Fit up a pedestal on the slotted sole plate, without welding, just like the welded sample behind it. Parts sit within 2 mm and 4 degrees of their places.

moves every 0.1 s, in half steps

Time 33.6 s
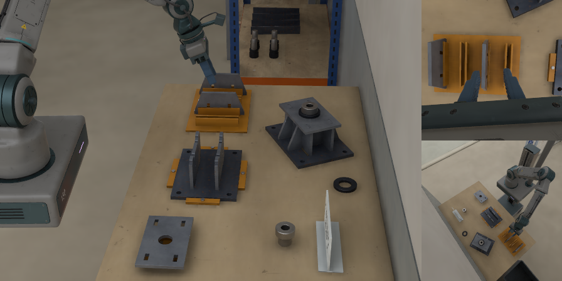C533 R495711653535594499498500400038e403612629

R516554524501518499500
R516562510
R516568501500502500500
R514568500
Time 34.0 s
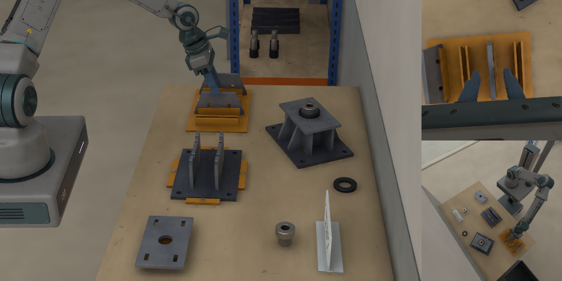C533 R498723656535593496490500401038e406622635

R513560499500500500500
R508544497
R504524499
hold
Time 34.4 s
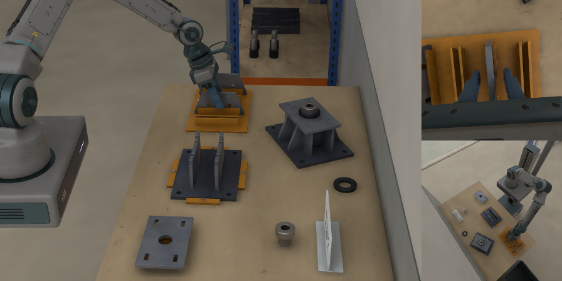C533 R500733656535594496490500401038e410627637

hold
hold
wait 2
R501500499500500500462
hold
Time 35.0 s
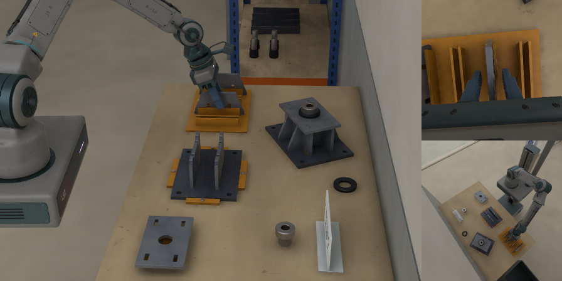C533 R500733656535593496490500401017e411627637

hold
hold
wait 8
R501480499
R501458499e486480494
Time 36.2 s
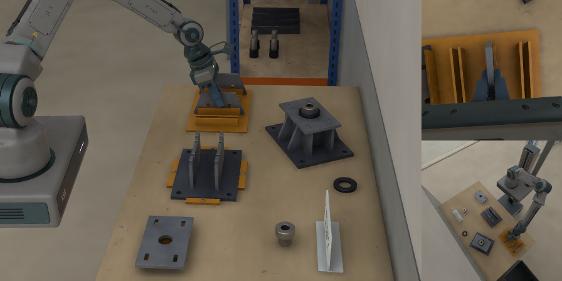C533 R500733656535594496490500401008e410627637

R500424497e477464486
R497402492e473452479
R496394473
R494404449
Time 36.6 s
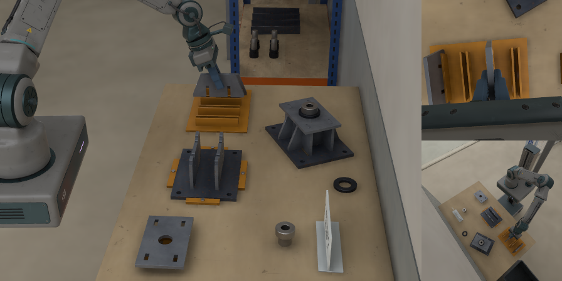C533 R500716654535594496490500401008e406618633

R492432421
R490456402
R489480392
R487492388
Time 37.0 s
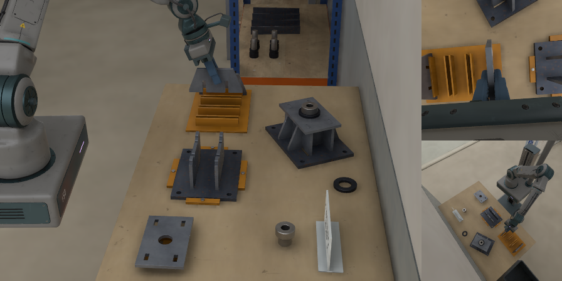C533 R498706636535593497490500401008e404605622

R487498385e510454448
R486498387e510456445
R487496388e514458441
R487496388e517460435
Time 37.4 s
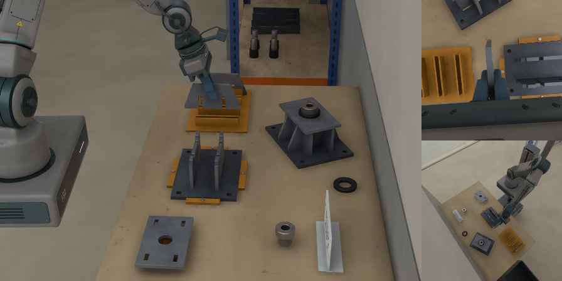C533 R496706614536593497490500400008e407596611

R486496387
R485498388
R486498387
R487500391500502500500
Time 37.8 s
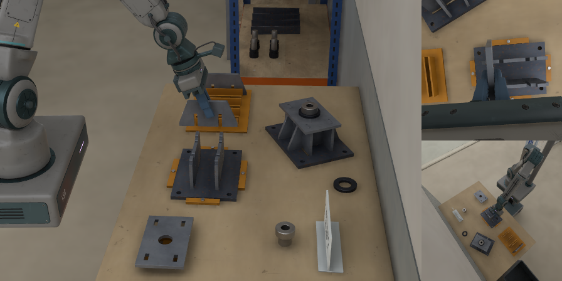C533 R493706592536593497490500400008e411588596

R489506401
R489514421
R493524450
R497526477
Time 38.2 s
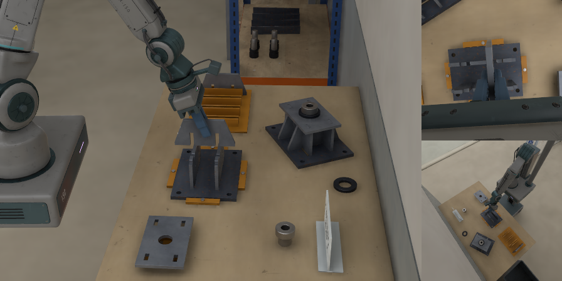C533 R491709576536593497490501401008e416585584

R500518494
hold
hold
hold
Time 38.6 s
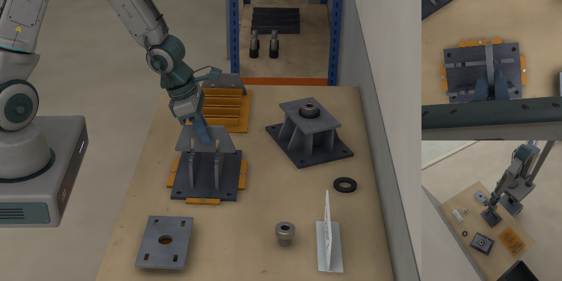C533 R491712575536593497489500401008e419586583

hold
R499500499
R499504499
R499508499
R500508497
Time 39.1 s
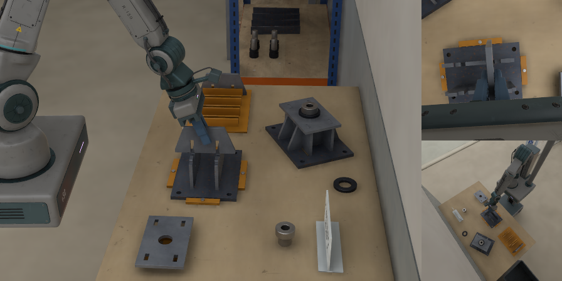C533 R491713575536593497490500401008e420586583

R499508499
R499508499
R499510499500498500500
R499510499
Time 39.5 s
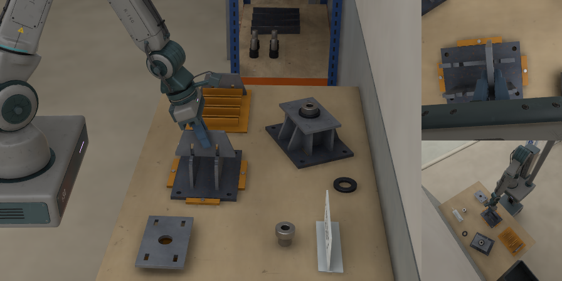C533 R491715575536593497490500401008e422587581

R499510499
R500508500
R500508500
R500508500
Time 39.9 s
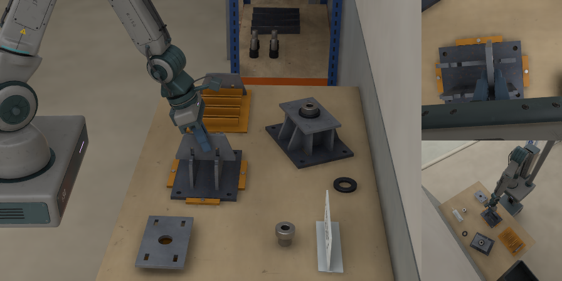C533 R491718575536593497490500400008e425588580

R499510499
R499510499
R497510500
R497508500
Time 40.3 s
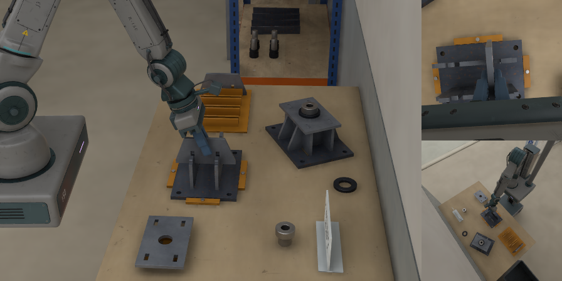C533 R491720575536593497490500400008e427589579

R499508501
R500508500
R500510500
R499510499
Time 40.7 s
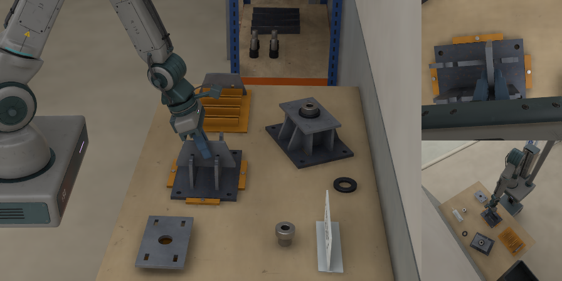C533 R491722575536593497490500400008e429590578

R499510499
R499508499
R499510499
R499510499
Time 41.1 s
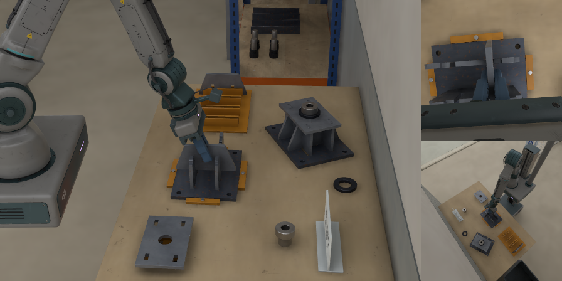C533 R491725575536593497490500400008e432591576

R499510499
R497508500
R497508500
R497508500
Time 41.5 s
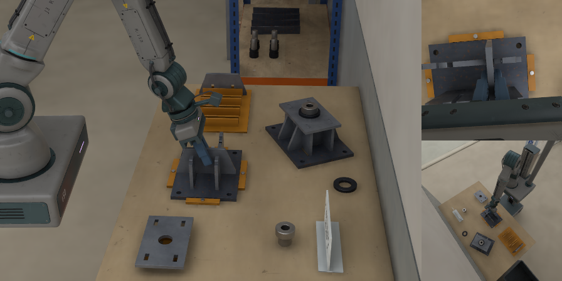C533 R491727575536593497490500400008e435592575

R499510499
R499510499
R499510499
R499510499
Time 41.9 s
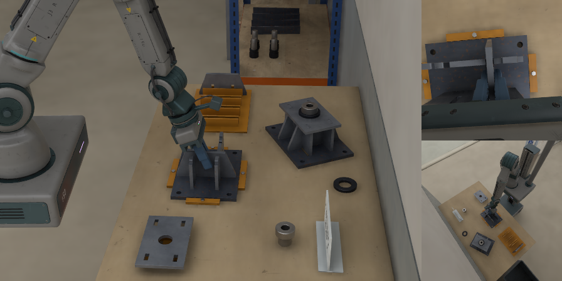C533 R491729575536593497490500400008e437593574

R497508500
R497508500
R497506500
hold
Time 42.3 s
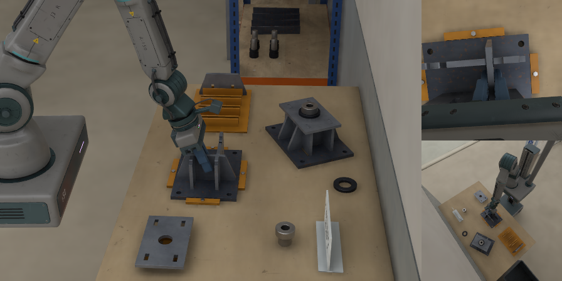C533 R491732575536593497490500400008e439595573

hold
R500496500
hold
hold
hold
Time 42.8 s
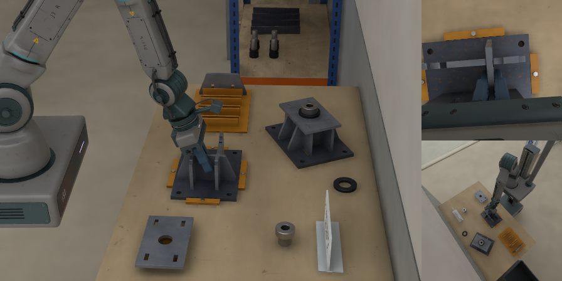C533 R491732575536593497490500400008e439595573

R500500500500500500530
hold
hold
hold
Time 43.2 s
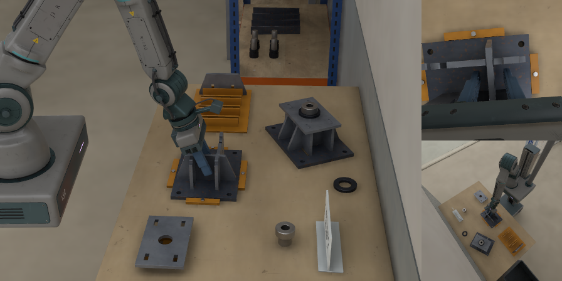C533 R491732575536593497490500400038e439595573

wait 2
R499480499
R499458499
R500428503
R501410510
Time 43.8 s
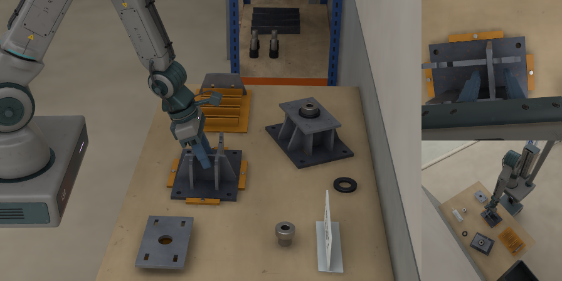C533 R491724574536593497490500400038e432590576

R503410537e405470563
R504426564
R505458588
R508482607499500499500
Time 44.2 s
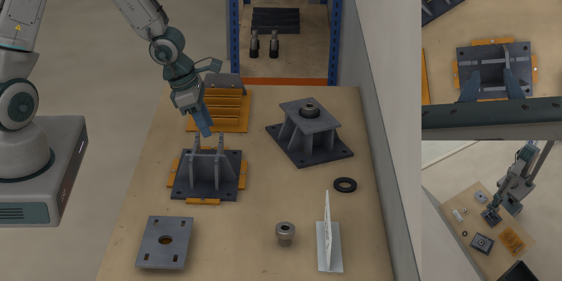C533 R492710585536593497490501400038e415587589

R508498619
R508502619
R510502617
R510500617501500499500
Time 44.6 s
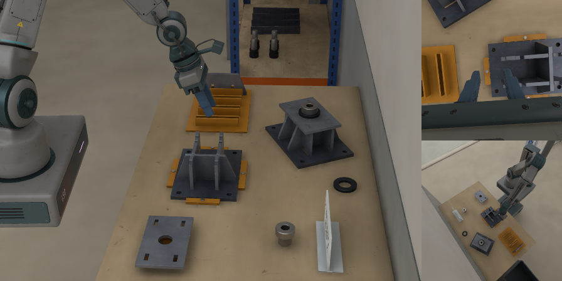C533 R493709609536593496490500400038e410593606

R508500619
R507502617
R507502617500500497500
R507502617e477554565
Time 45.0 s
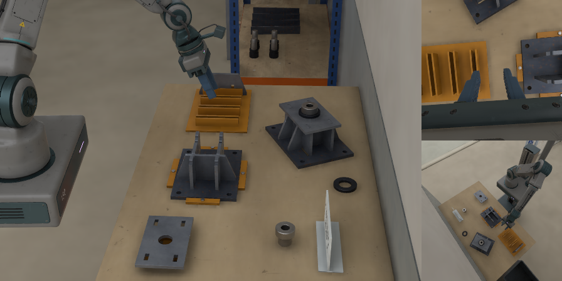C533 R495710632537593496490500401038e405602619

R505500619e481556561
R507500617e489558554
R507502617
R508502616
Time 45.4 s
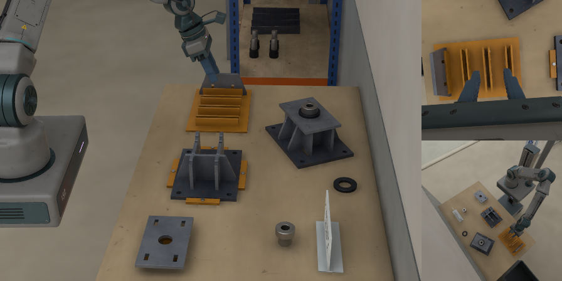C533 R497710656537593496489500401038e402614631

R508500616
R508502616
R510514603
R511532585
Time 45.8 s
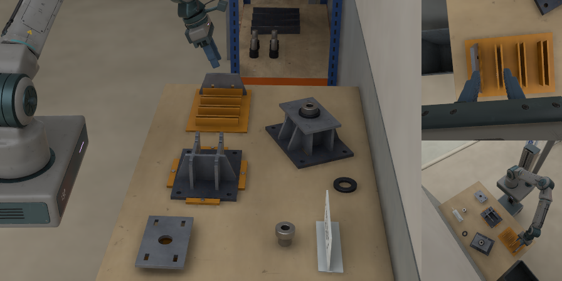C533 R498711678537593496489500401038e405627638

R513550555501498499500
R515562530
R516568510e516550516
R516570501
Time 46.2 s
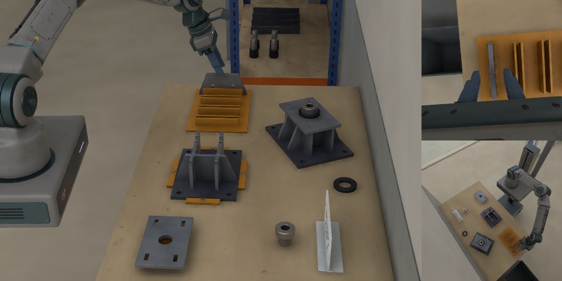C533 R501722686538593496490500401038e410639642

R513562499
R510548499
R506528497
R503512497
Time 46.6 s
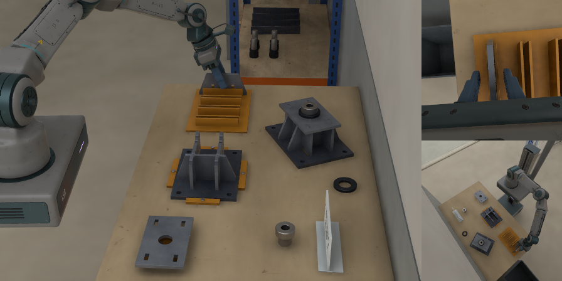C533 R503733686538593496490500401038e413645644

hold
hold
R500500500500500500462
hold
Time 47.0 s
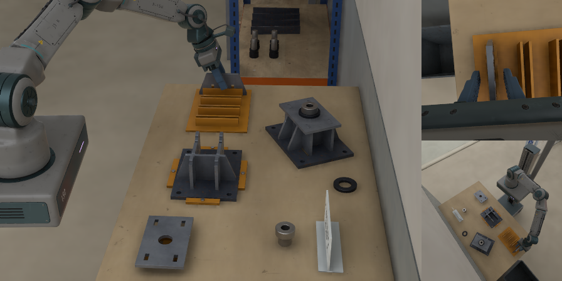C533 R504733686538593497490500401036e413645644

hold
hold
hold
hold
R500478500
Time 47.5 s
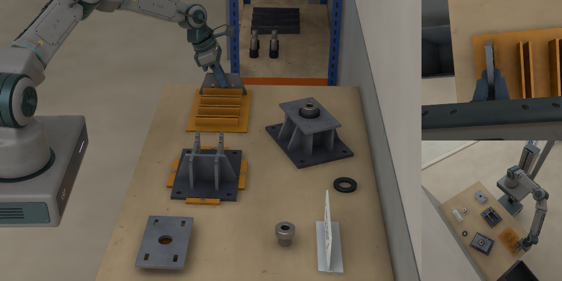C533 R504733686538593496489500401008e413645644

R500456500
R500420497
R499400490
R496392467
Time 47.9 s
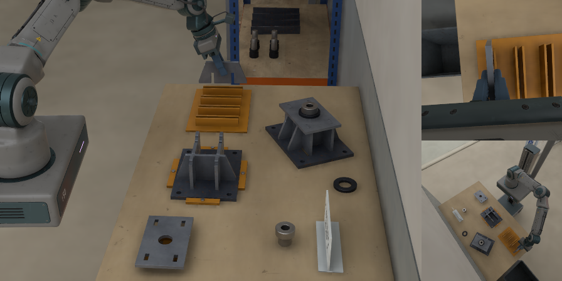C533 R504720685538593497490500401008e411637641

R493404442
R489430415e466420469
R487460397
R486484387
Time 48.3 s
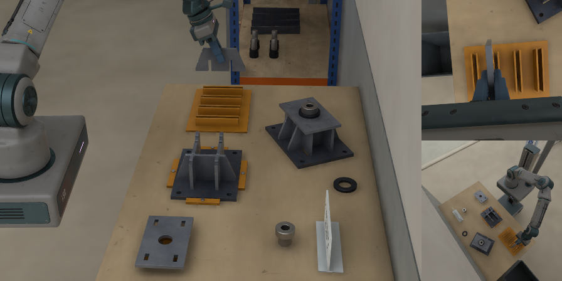C533 R502707670538593497490501400008e405621635

R489492384
R488496383
R488496383499502499500
R486496384
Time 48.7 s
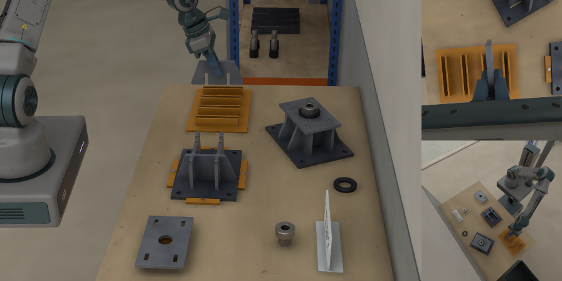C533 R499706647538592497490501400008e404608626

R486496384
R486498384
R488498383e511454443
R486496384e514456441
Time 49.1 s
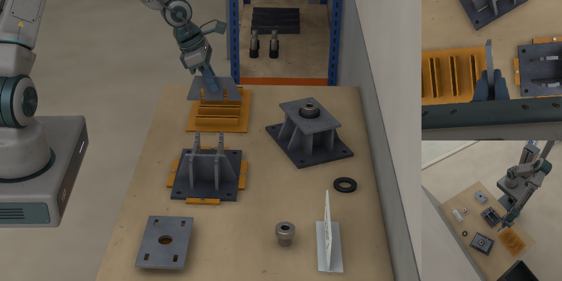C533 R496706624538592497490500401008e405598615

R486496384e516458436
R485496383e517460429
R485500385
R487506400
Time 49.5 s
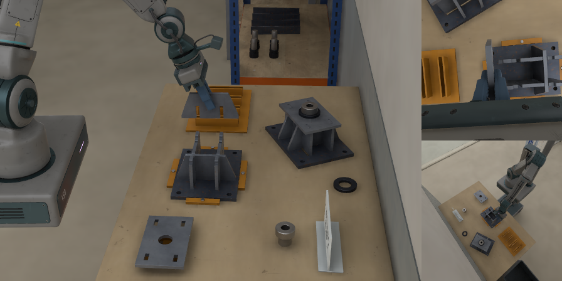C533 R494706601539592497490501400008e409590601

R490516417
R494526446
R497528475
R497518494
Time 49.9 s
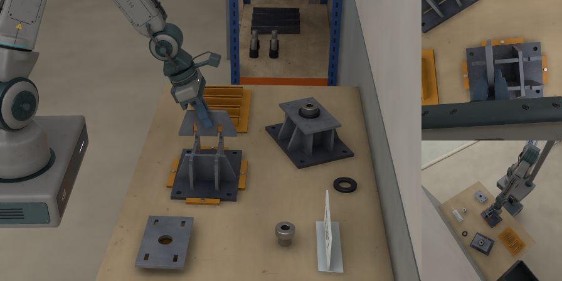C533 R492711590539592497490501401008e415588593

hold
hold
hold
R500498500
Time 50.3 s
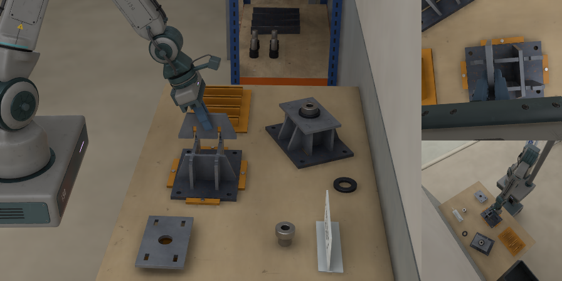C533 R492712590538592497490500400008e416588593

R500500500
R501504499
R501506499
R500508500
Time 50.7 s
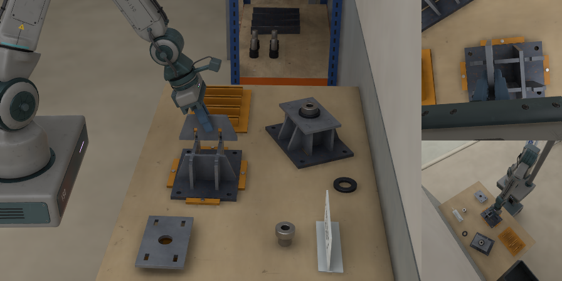C533 R493713590539592497490500401008e417589592

R499508499
R499510499
R499510499
R499508499
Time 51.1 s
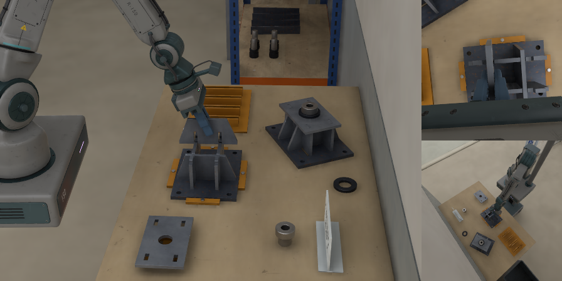C533 R492716589538592496490500401008e419589592

R499508499
R500508500
R500510500
R499508501
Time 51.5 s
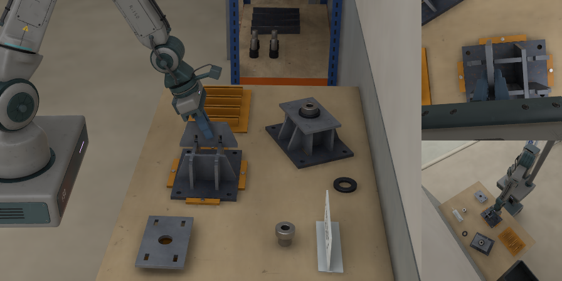C533 R492718589539592496490500401008e421590592

R497508500
R499508499501500501500
R499510499
R500510500
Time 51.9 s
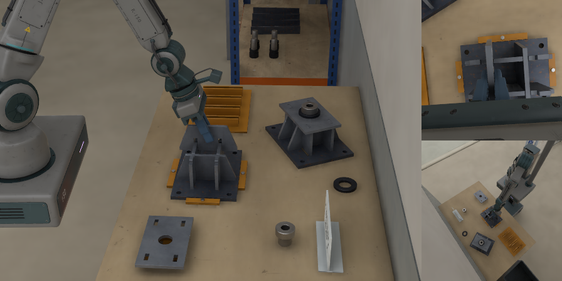C533 R492720589538593497490501401008e424591591

R499508501
R500508500
R499508499
R499508499
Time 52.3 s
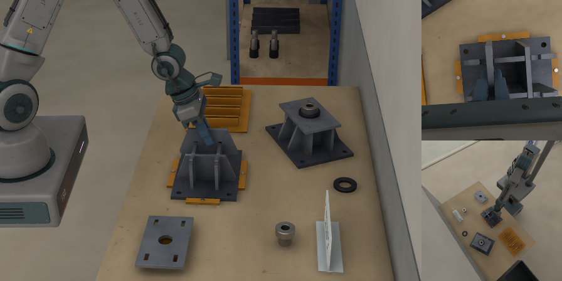C533 R492723590538592497490501401008e426592591

R499508499
R499510499
R499510499
R500508500
